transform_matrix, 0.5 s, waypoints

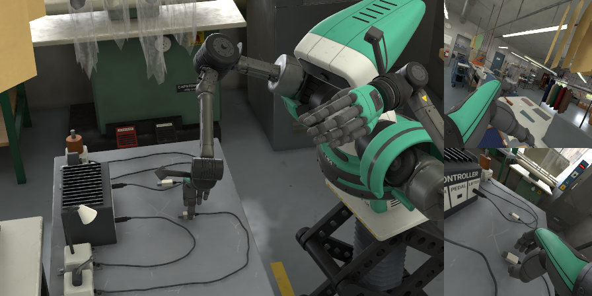R 471 -116 28, 11 -8 -99, -23 -97 5, 37, tips 15 20 124, 21 73 126, 4 72 125, -12 73 122, -28 76 109. L 393 361 502, 92 -19 -34, -33 -85 -41, 96, tips 15 12 123, 21 -106 124, 4 -106 125, -13 -107 122, -28 -104 102. Base. Camera 880 1283 1076, -29 -81 -51, -93 35 -3
right matrix: 0.966 -0.233 0.114 0.471 -0.225 -0.971 -0.081 -0.116 0.129 0.052 -0.990 0.028; gripper: 0.037; thumb: 0.015 0.020 0.124; index: 0.021 0.073 0.126; middle: 0.004 0.072 0.125; ring: -0.012 0.073 0.122; little: -0.028 0.076 0.109
left matrix: 0.209 -0.328 0.921 0.393 -0.489 -0.851 -0.192 0.361 0.847 -0.410 -0.338 0.502; gripper: 0.096; thumb: 0.015 0.012 0.123; index: 0.021 -0.106 0.124; middle: 0.004 -0.106 0.125; ring: -0.013 -0.107 0.122; little: -0.028 -0.104 0.102
base: 0.000 0.000 0.000

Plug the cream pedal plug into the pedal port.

right matrix: 0.968 -0.233 0.092 0.472 -0.227 -0.971 -0.076 -0.116 0.107 0.053 -0.993 0.013; gripper: 0.026; thumb: 0.016 0.028 0.124; index: 0.021 0.066 0.125; middle: 0.004 0.068 0.125; ring: -0.012 0.070 0.122; little: -0.028 0.072 0.109
left matrix: 0.209 -0.328 0.921 0.394 -0.489 -0.851 -0.192 0.361 0.847 -0.410 -0.338 0.502
